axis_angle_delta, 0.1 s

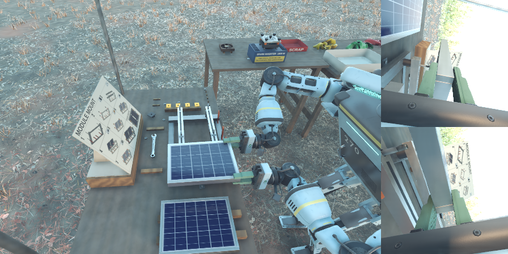R 638 -133 960, 100 0 -1, 1 -1 100, 25. L 635 53 962, 100 1 -1, 1 -1 100, 25. Base. Camera 841 470 1643, -5 -73 -69, -100 8 0

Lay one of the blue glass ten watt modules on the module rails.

right position: -0.1 -5.4 0.0; rotation: -0.09 -0.70 -0.71 0.7; gripper: 0.0
left position: -0.1 -5.4 0.1; rotation: -0.39 -0.77 -0.50 1.3; gripper: 0.0
base: 0.0 0.0 0.0
